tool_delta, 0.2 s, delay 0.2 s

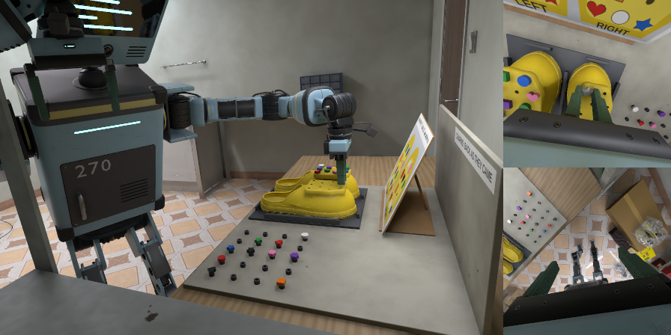R -317 32 608, 0 100 0, -78 0 -62, 110. L 232 318 903, 1 100 -1, -38 -1 -93, 19. Base. Camera 440, -3 28 96, 100 10 0

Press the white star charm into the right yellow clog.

R501500500 L498499517500499500481
